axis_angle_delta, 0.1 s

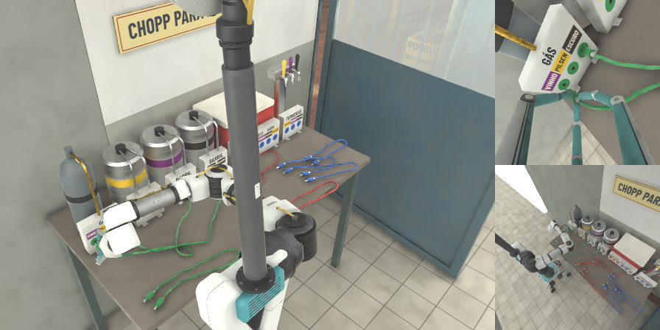R 652 95 856, 70 0 -72, -72 0 -70, 14, tips 0 -19 198, 9 4 199, -10 4 198. Base. Camera -385 424 1973, 56 -56 -61, -70 -71 1

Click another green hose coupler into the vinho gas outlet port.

position: 0.2 -0.2 0.0; gripper: 0.0; thumb: 0.0 0.2 -0.1; index: -1.2 0.0 -0.3; middle: 0.8 -0.3 -0.3
base: 0.0 0.0 0.0
